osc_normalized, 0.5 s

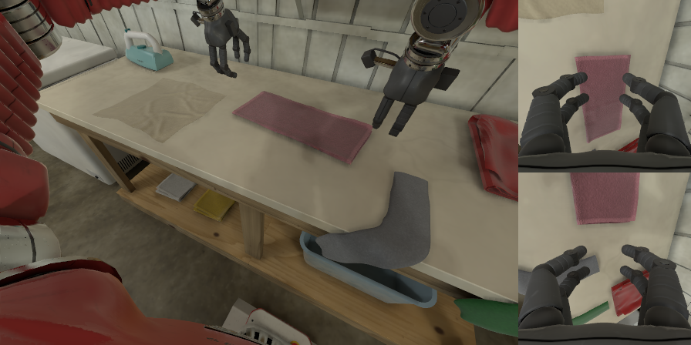R 597 -40 180, 42 -6 -91, 89 -14 42, 49, tips 19 -33 146, 18 33 147, -18 33 147, -18 -32 147. L 676 406 178, 41 -6 -91, 90 -14 42, 50, tips 19 33 146, 18 -33 146, -18 -33 147, -18 33 147. Camera 110 36 440, 59 30 -75, 46 -89 0

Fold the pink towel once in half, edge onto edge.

done
